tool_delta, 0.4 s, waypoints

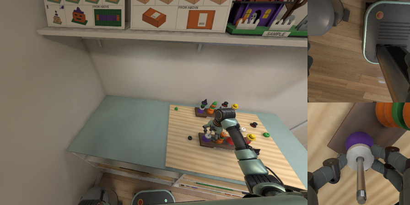R 385 675 343, 0 100 0, 52 0 -86, 30, tips 0 -23 145, 12 24 146, -12 24 146. L -254 808 -21, 0 100 0, 100 0 4, 126, tips 0 75 145, 12 -74 147, -12 -74 147. Base. Camera 1569, 0 71 70, 100 0 0

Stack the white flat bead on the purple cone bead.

R500499498500500500501t500499500i500501500m500501500 L500500500 B500500500
